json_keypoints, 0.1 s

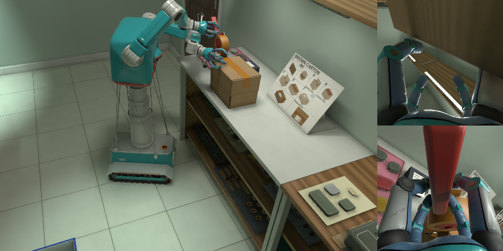R 507 106 306, 95 17 -25, 19 -98 3, 26, tips 0 -19 123, 20 0 122, 0 20 122, -21 0 122. L 545 -155 235, 86 -49 -11, 30 67 -67, 65, tips 0 40 123, 40 0 123, 0 -39 123, -39 0 123. Base. Camera 419 -1910 1112, -3 79 -61, 100 5 2
{"right": {"points": [392.5, 85.1, 335.7, 502.6, 128.6, 305.4, 511.2, 83.4, 306.8], "thumb": [0.0, -19.0, 122.6], "index": [20.3, 0.0, 122.3], "middle": [0.0, 20.4, 122.3], "ring": [-20.7, 0.0, 122.1]}, "left": {"points": [441.1, -96.2, 248.5, 557.4, -126.7, 206.6, 531.7, -184.2, 264.1], "thumb": [0.0, 39.7, 123.2], "index": [39.8, 0.0, 123.0], "middle": [0.0, -39.0, 122.8], "ring": [-39.4, 0.0, 123.4]}, "base": [0.0, 0.0, 0.000]}

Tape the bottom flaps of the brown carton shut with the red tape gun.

{"right": {"points": [392.4, 86.6, 360.6, 503.2, 124.8, 330.4, 509.1, 94.2, 329.2], "thumb": [2.0, 8.6, 104.6], "index": [-20.4, 6.0, 86.9], "middle": [6.0, -22.6, 83.3], "ring": [15.4, 8.0, 95.0]}, "left": {"points": [443.0, -95.2, 236.4, 560.0, -124.3, 192.0, 533.1, -184.7, 255.8], "thumb": [0.0, 45.9, 122.8], "index": [40.0, 0.0, 122.6], "middle": [0.0, -39.3, 122.8], "ring": [-40.2, 0.0, 122.6]}}
